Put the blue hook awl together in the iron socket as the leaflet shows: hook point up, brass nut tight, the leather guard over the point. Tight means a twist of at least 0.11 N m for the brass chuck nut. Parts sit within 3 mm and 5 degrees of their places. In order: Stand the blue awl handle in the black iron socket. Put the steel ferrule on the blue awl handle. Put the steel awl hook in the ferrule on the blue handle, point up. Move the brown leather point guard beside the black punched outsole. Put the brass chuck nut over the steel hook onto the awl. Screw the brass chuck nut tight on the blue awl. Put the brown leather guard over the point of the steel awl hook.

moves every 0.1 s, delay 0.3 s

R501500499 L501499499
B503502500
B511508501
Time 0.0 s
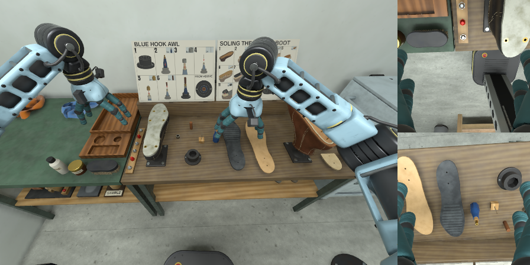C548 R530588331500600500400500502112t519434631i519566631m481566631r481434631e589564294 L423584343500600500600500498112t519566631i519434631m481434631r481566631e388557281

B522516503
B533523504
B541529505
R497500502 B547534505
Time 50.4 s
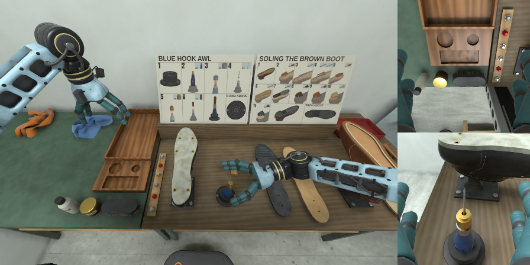C548 R525623305406533489488500599112t519435632i519565631m481565632r481435632e620563262 L423584343500600500600500498112t519566631i519434631m481434631r481566631e388557281

R499504502505460487500t500511500i500489500m500490500r500510500
R498504502507455485500t500511499i500489499m500490499r500510499e457488558
R498504502511455484500t500511498i500489497m500490499r500510499
R498503502514454484500t500511490i500489491m500490495r500510495
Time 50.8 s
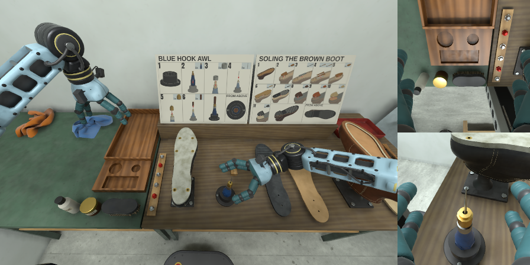C548 R525623304412538471468500595094t519445632i519555631m481556632r481444632e617562268 L423584343500600500600500498112t519566631i519434631m481434631r481566631e388557281

R498502502517454485500t500515484i500485485m500488488r500511488
R498502502519454486500t500515483i500484483m500483482r500517482
R498501502522454489500t500512487i500487486m500486484r500515484
R498501502523454492500t500509492i500491490m500489488r500511488
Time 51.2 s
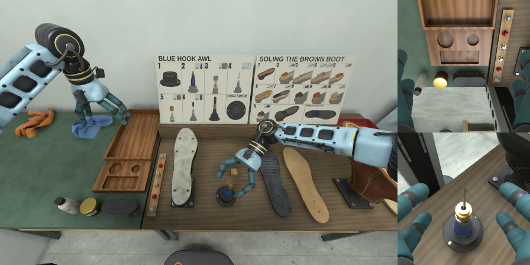C548 R526626304446557439424499565067t519459626i519542627m481544629r481456630e603559285 L423584343500600500600500498112t519566631i519434631m481434631r481566631e388557281

R497501502525454495500t500508496i500492494m500492492r500509492
R496501502526454498500t500503498i500496497m500492495r500508495
R495500501527454502500t500503500i500496499m500498498r500502498
R495499501526454506500t500502500i500497500m500496499r500504499
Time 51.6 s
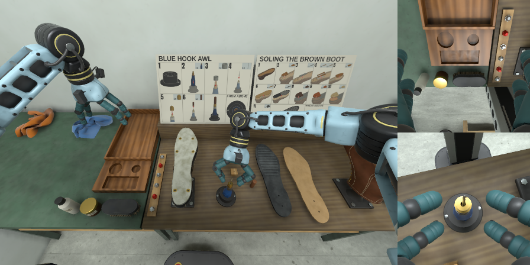C548 R526627305488577438401499517036t519475610i519527611m481528612r481472612e588552295 L423584343500600500600500498112t519566631i519434631m481434631r481566631e388557281

R495498500525455510500t500503499i500497499m500499499r500503499
R495497499524455513500t500501500i500499500m500499500r500501500
R494496497522455517500i500499500m500498500r500501500e520484489
R494496496519453519500
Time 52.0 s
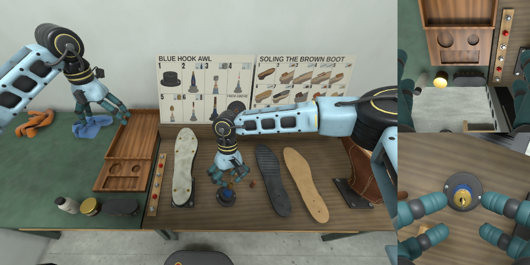C548 R525627307513593466407499463027t519479609i519522609m481523609r481478609e582545297 L423584343500600500600500498112t519566631i519434631m481434631r481566631e388557281

R494496493512445515500
R496496490505436509500
R497498488501429503500e504497498
R499499488500426500500
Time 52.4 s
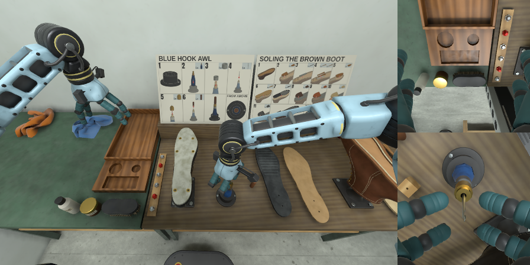C548 R523626307504600496441499419025t519479609i519521609m481521609r481479609e587540294 L423584343500600500600500498112t519566631i519434631m481434631r481566631e388557281

R502500488500425500500
R505499488500425500500
R508500489500425500500e507499496
R510500491500425500500e507497495
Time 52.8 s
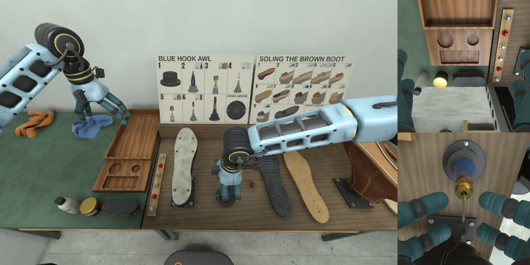C548 R521626304500600500520500402025t519479609i519521609m481520609r481479609e590539293 L423584343500600500600500498112t519566631i519434631m481434631r481566631e388557281

R511500493500425500500e509497494
R512499496500425500500e508499494
R512499498500425500500e509499494
R512499501500425500500e509499494
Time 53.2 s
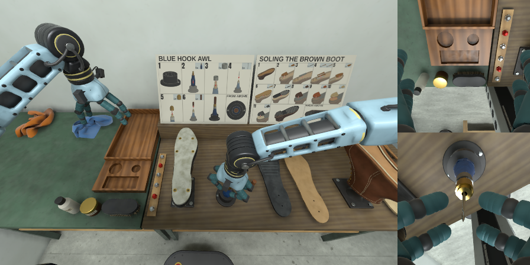C548 R524626301500600500589500454025t519479609i519521609m481520609r481479609e592538292 L423584343500600500600500498112t519566631i519434631m481434631r481566631e388557281

R511500503500425500500e507500495
R511500506500425500500e506499495
R509500508500425500500
R507500509500425500500
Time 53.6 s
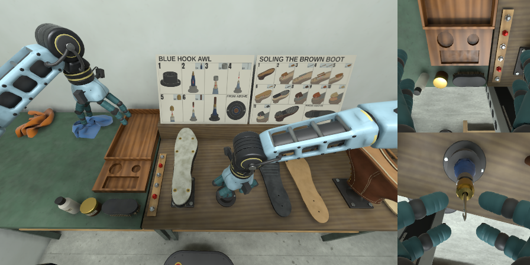C548 R528626300500600500592500540025t519479609i519521609m481520609r481479609e595538289 L423584343500600500600500498112t519566631i519434631m481434631r481566631e388557281

R504499510501425500500
R501500510501424500500e497500502
R499500511501425500500e493499504
R496500510500425500500
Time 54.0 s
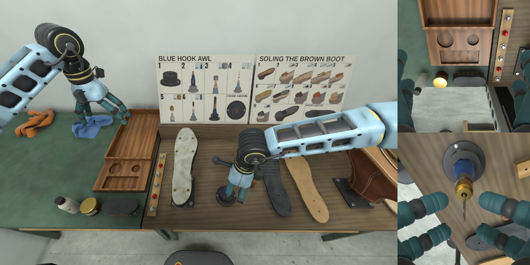C548 R530626304500600500516500599025t519479609i519521609m481520609r481479609e598538288 L423584343500600500600500498112t519566631i519434631m481434631r481566631e388557281

R494499509500425500500
R492499507500428500500
R494499504500449500500
R497499501501473500500
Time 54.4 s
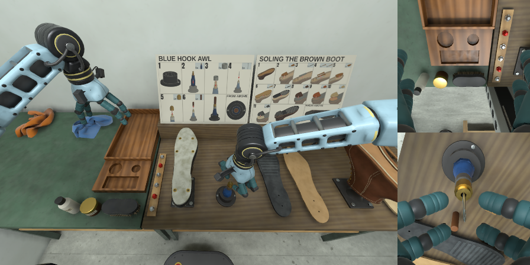C548 R530626307500600500442500581025t519479609i519521609m481520609r481479609e597538289 L423584343500600500600500498112t519566631i519434631m481434631r481566631e388557281

hold
R501500499
hold
R501501499
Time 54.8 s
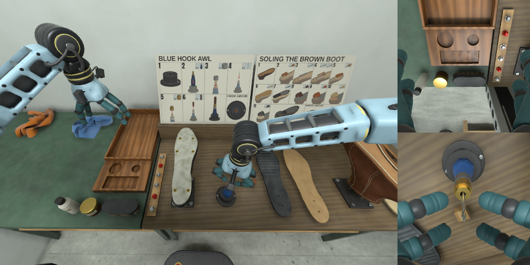C548 R528626309500600500407500537025t519479609i519521609m481520609r481479609e595539290 L423584343500600500600500498112t519566631i519434631m481434631r481566631e388557281

R501506499
R501511499
R501515499e495505504
R501515499
R501510499500500500500
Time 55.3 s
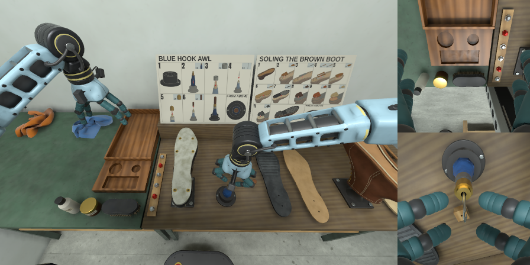C548 R528626309500600500407500537025t519479609i519521609m481520609r481479609e595539290 L423584343500600500600500498112t519566631i519434631m481434631r481566631e388557281

hold
hold
hold
Rt500505500i500495500m500495500r500505500
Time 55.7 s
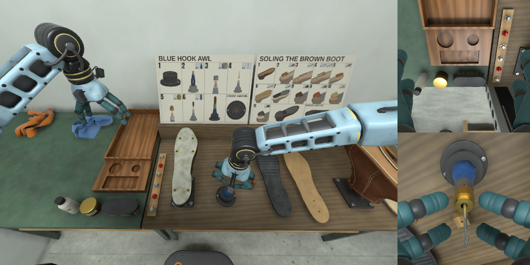C548 R528631309500600500407500537025t519479609i519521609m481520609r481479609e594540291 L423584343500600500600500498112t519566631i519434631m481434631r481566631e388557281

hold
Rt500505500i500495500m500495500r500505500
Rt500505500i500495500m500495500r500505500
Rt500501499i500498499m500499499r500501499
Rt500503497i500494496m500495497r500505497
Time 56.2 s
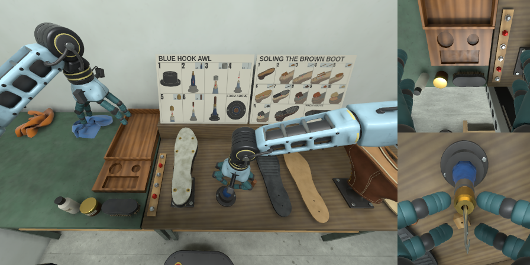C548 R528631309500600500407500537019t519483609i519518609m481517609r481482609e593540291 L423584343500600500600500498112t519566631i519434631m481434631r481566631e388557281

Rt500506495i500490493m500492494r500508494
R500500499t500507495i500489493m500491494r500509494
R501500499500503500500t500508495i500489493m500493495r500508495
R503500497500523500500t500508496m500496498r500504498
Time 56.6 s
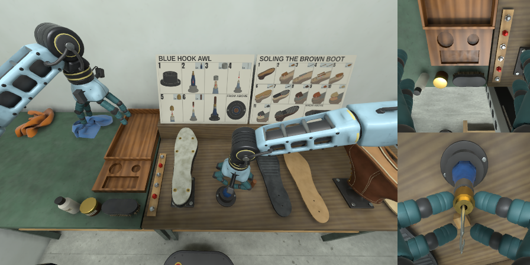C548 R528631309500600500407500537015t519485609i519516609m481514608r481486608e594540291 L423584343500600500600500498112t519566631i519434631m481434631r481566631e388557281

R506499495500545500500m500498500r500502500
R507499492500563500500t500507497i500490494r500501501
R507499490500569500500t500506497m500499501r500500501e506500496
R505500489500571500500i500491495m500500501e505500497
